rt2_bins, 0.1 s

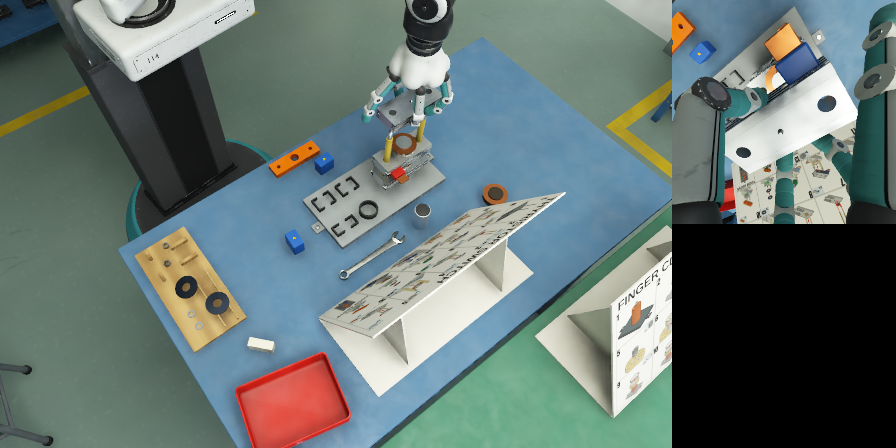R 616 249 250, -1 1 -100, 99 -10 -1, 53, tips 0 -36 146, 99 -32 140, 20 27 146, -19 27 146, -89 -29 145. Base. Camera 1035 -326 1025, -36 33 -87, 67 74 0

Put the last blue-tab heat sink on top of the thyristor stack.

0 127 128 123 128 128 128 194 128 128 128 128 128 128 128 128 128 128 128 128 128 128 128 128 128 128
